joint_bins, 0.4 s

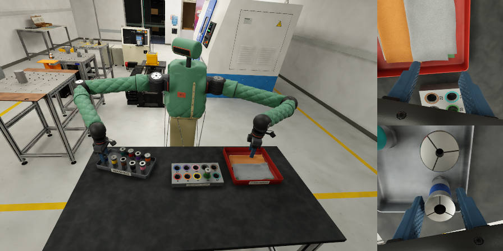R joints 70 82 -78 117 84 -84 -54, 616 -519 921, 0 0 -100, 100 -2 0, 46. L joints 86 66 -79 115 91 -96 -56, 687 366 1058, 0 0 -100, 97 -26 0, 56. Torso joints 673. Base. Camera 1454 -87 1747, -83 8 -56, 4 100 7

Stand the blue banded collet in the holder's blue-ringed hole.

128 128 128 128 128 127 128 62 128 128 128 128 128 128 128 130 128 128 128 128
